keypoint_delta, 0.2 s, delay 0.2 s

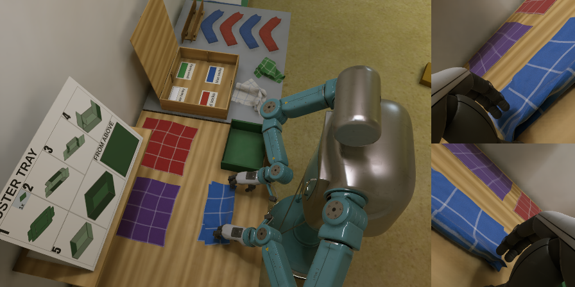R 98 1225 533, -17 98 4, -95 -17 25, 46, tips 15 16 124, 21 77 126, 4 78 126. L 44 1225 331, -14 99 4, 96 14 -26, 45, tips 15 -17 124, 21 -78 125, 4 -77 125. Base. Camera 1256, 0 85 52, 100 0 0

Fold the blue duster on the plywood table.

R493470505537495497523512483t500499500i500500500m500500500 L488471494529494481526509504t500501500i500500500m500499499 B500500500
